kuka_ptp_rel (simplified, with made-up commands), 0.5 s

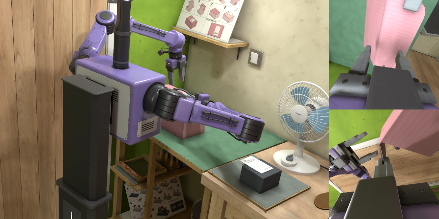R joints 74 59 86 114 19 -32 -15, 470 -20 219, 15 99 1, -10 2 -99, 2. L joints 130 29 63 100 -39 -87 -8, 508 79 264, 18 -3 -98, -98 10 -18, 58. Torso joints 815. Base. Camera -941 -1040 864, 72 58 -38, 66 -75 10

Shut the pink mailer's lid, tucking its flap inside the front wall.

R: PTP_REL {A1 -12.35, A2 -1.42, A3 8.82, A4 -2.35, A5 -8.14, A6 -1.24, A7 -26.37}
R: GRIP(0.0)
L: PTP_REL {A1 -2.58, A2 -2.96, A3 0.91, A4 -0.39, A5 -1.89, A6 0.88, A7 0.66}
SET_torso({t1 1.2})
